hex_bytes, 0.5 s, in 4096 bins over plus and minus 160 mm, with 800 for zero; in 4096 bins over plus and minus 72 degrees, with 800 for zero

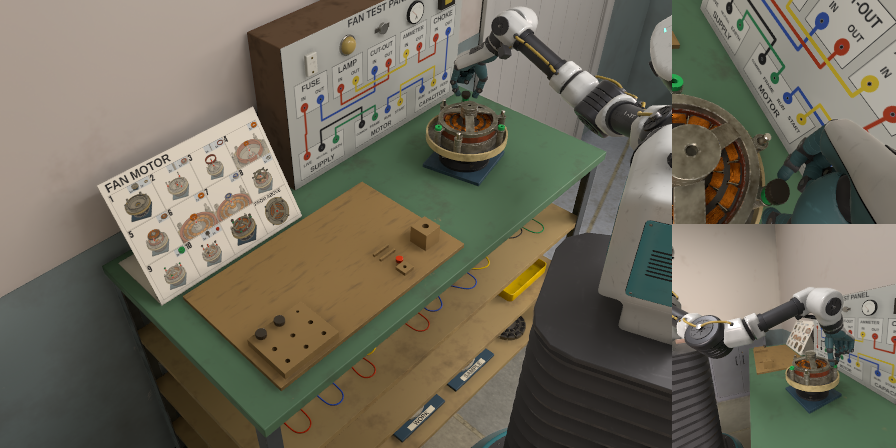R 302 942 1540, 0 100 0, -96 0 28, 16, tips 15 25 124, 15 68 125, 7 44 74, -10 40 66, -21 39 59. Base. Camera 1098, -3 67 74, 100 4 0

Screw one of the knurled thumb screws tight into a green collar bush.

8057F77F580080381BE5780684C7FF7FF7FC804800800800800800800800800800800800800
